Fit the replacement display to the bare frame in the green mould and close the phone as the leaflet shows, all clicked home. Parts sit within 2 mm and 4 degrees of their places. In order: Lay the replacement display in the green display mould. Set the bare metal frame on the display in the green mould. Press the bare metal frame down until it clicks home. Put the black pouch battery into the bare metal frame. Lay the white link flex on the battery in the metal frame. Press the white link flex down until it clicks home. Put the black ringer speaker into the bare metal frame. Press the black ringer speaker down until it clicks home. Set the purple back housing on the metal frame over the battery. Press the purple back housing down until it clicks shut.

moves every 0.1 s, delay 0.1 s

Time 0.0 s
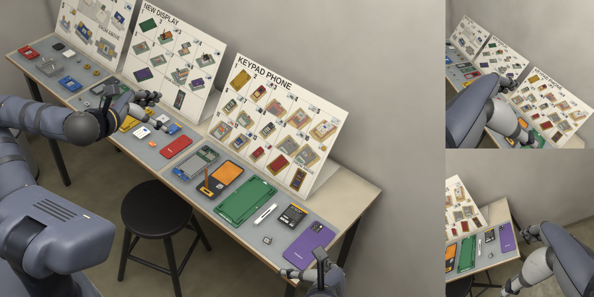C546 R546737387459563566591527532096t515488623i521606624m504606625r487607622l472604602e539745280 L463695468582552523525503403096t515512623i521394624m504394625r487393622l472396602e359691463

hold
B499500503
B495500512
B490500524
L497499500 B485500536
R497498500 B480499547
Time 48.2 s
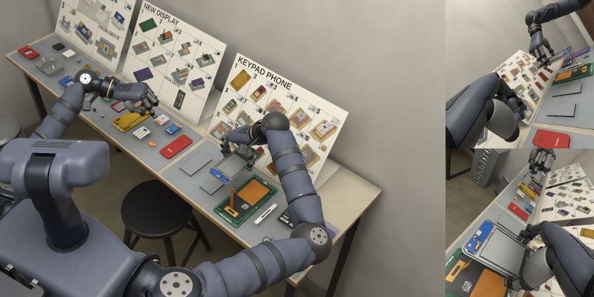C546 R513759487499600501427499569070t515503624i523588625m507589625r490542556l478542551e550730397 L447752528557582492419558511000t521456581i518452625m506456574r490460566l478461560e359761481

R515505485
R508503492
hold
hold
hold
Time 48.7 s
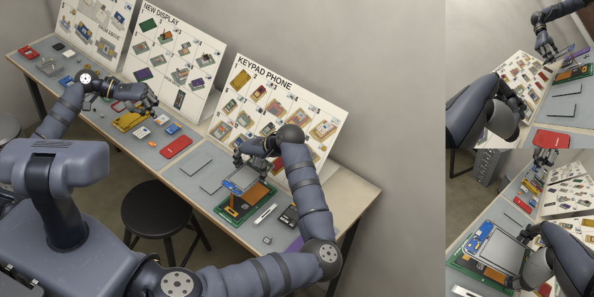C546 R520761480499600501427499568070t515503624i523588625m507589625r490542556l478542551e553732390 L447752528557582492419557511000t521456581i518452625m506456574r490460566l478461560e359761481

R499504501501501498500
R499507501502501497500e502498495
R499506500e502498495
R500503500e500503498
R500504500e500503498
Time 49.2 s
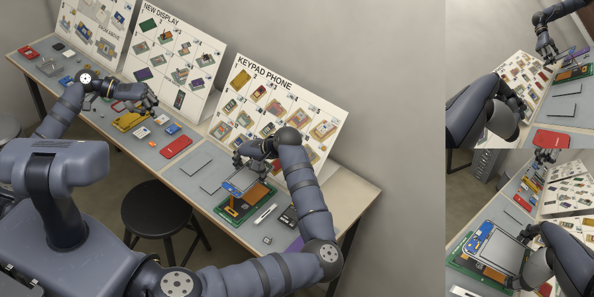C546 R520763480502600502428500569070t515503624i523588625m507589625r490542556l478542551e553731389 L447752528557582492419557511000t521456581i518452625m506456574r490460566l478461560e359761481

R500504500
R500503500
R500503500
hold
hold
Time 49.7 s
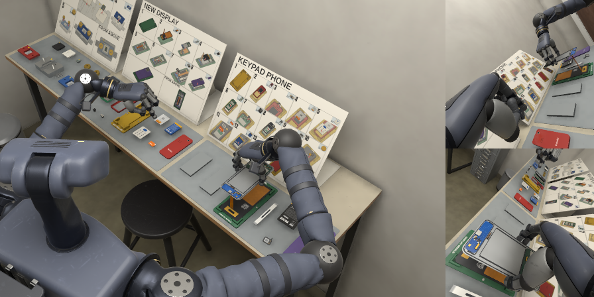C546 R520766480502600502428500569070t515503624i523588625m507589625r490542556l478542551e553732389 L447752528557582492419557511000t521456581i518452625m506456574r490460566l478461560e359761481

hold
R499512499501501500500
R499524498
R500533498500500501500
R500535500
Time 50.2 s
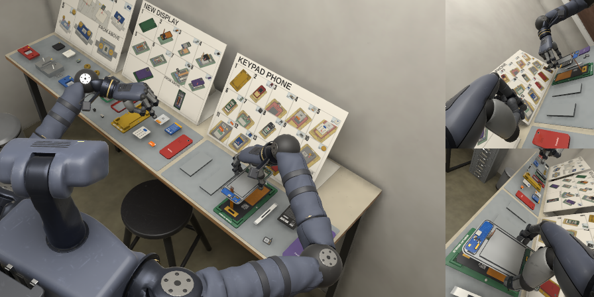C546 R520771480502600503428499570070t515503624i523588625m507589625r490542556l478542551e553735387 L447752528557582492419557511000t521456581i518452625m506456574r490460566l478461560e359761481

R500532500
R500524500
R500513500
R500504500
hold
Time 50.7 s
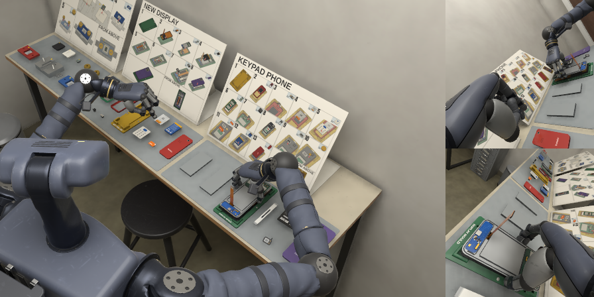C546 R520786480501600503428499570070t515503624i523588625m507589625r490542556l478542551e552742386 L447752528557582492419557511000t521456581i518452625m506456574r490460566l478461560e359761481

hold
R500503500
R500506500500500499500
R500507500
R499505500
hold
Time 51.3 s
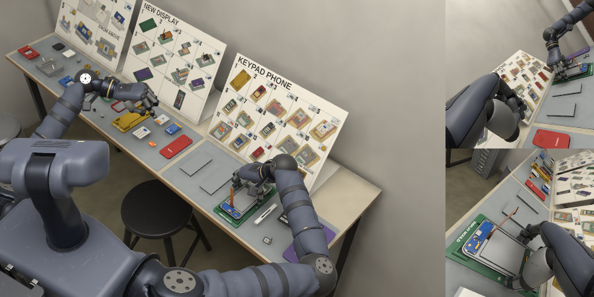C546 R520788480502600503428499570070t515503624i523588625m507589625r490542556l478542551e552743386 L447752528557582492419557511000t521456581i518452625m506456574r490460566l478461560e359761481

R500500499
hold
hold
R500500500t500512500i500494500m499495499r500501500
Rt500504500i500498500m500498500
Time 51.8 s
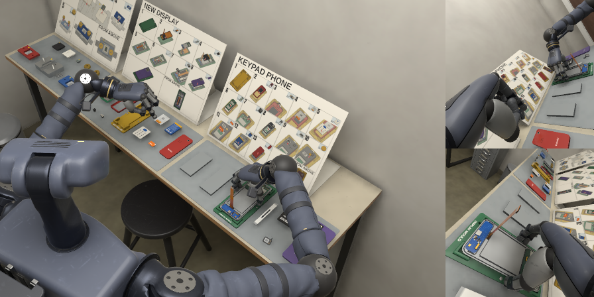C546 R520789480502600503428499570070t515503624i523588625m507589625r490542556l478542551e552743386 L447752528557582492419557511000t521456581i518452625m506456574r490460566l478461560e359761481

Rt500499500i500501500m500501500r500499500
Rt500498500i500502500m500502500r500499500
Rt500497500i500503500m500503500
Rt500496500i500504500m500504500
Rt500498500i500505500m500504500r500499502l501498504
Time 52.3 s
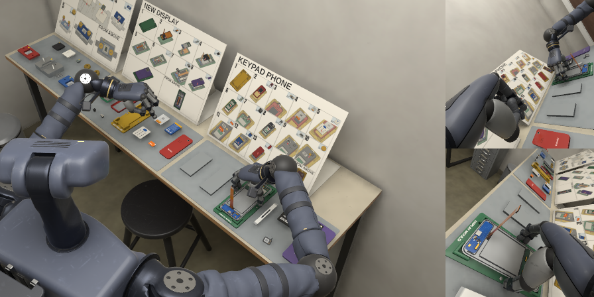C546 R520789480502600503428499570077t514499624i524591625m506591625r490542556l478542551e552743386 L447752528557582492419557511000t521456581i518452625m506456574r490460566l478461560e359761481

Ri500503500r500499506l500499503
Rl501498506
Rl500499503
Rt501501500r500500502l500500503
Rr500500502l500500502
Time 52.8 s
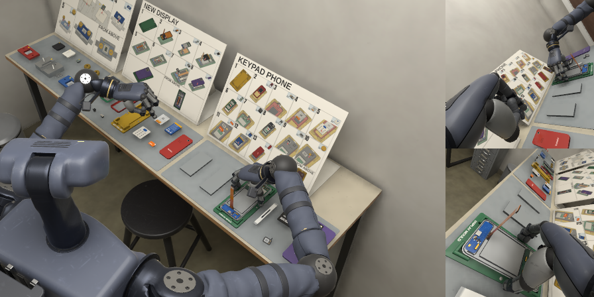C546 R520789480502600503428499570081t515498624i524595625m506595625r490540563l478540557e552743386 L447752528557582492419557511000t521456581i518452625m506456574r490460566l478461560e359761481

Rr500500502
R500498500r500500502l501500501 L501500499
R501489499r500500502l501500501 L509503494500501501500
R504481497 L518506487500502502500
R519484489500499501500r500500501e507489490 L528509481501502503500
R534490481500498501500 L535511476502502504500
